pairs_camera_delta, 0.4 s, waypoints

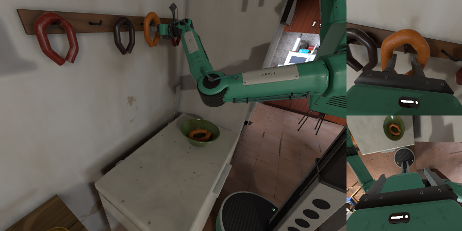R 477 -530 618, -5 85 53, 56 -41 72, 110. L -110 -462 828, -82 -30 49, 57 -41 71, 43. Camera 734, 5 -85 -53

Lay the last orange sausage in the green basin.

R: position x=+0 y=+0 z=-1 rotation rx=+0.1 ry=+0.0 rz=+0.0 | L: position x=+34 y=+15 z=-20 rotation rx=+0.2 ry=-0.1 rz=+0.2 grip=+2
